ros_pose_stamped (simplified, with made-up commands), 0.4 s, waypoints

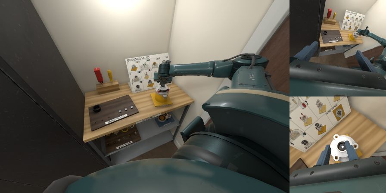R 480 -515 186, 44 -50 -75, -74 -67 0, 42. L 295 182 587, 54 -59 -60, -60 -77 21, 110. Base. Head -38 42. Camera 95 -52 574, 58 -46 -67, -62 -78 0
right_pose: {position: {x: 0.4803, y: -0.5151, z: 0.1862}, orientation: {x: 0.854, y: -0.380, z: 0.323, w: 0.147}}
right_gripper: {position: 0.0419}
left_pose: {position: {x: 0.2946, y: 0.1819, z: 0.5873}, orientation: {x: 0.859, y: -0.249, z: 0.382, w: 0.231}}
left_gripper: {position: 0.1100}
base: {forward: 0.0000, left: 0.0000, turn_left: 0.000}
head: {pan: -0.669, tilt: 0.732}

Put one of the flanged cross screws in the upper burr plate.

right_pose: {position: {x: 0.5179, y: -0.3678, z: 0.1666}, orientation: {x: 0.915, y: -0.348, z: 0.190, w: 0.073}}
right_gripper: {position: 0.0261}
left_pose: {position: {x: 0.2950, y: 0.1823, z: 0.5871}, orientation: {x: 0.860, y: -0.249, z: 0.382, w: 0.231}}
base: {forward: 0.0002, left: 0.0002, turn_left: 0.001}
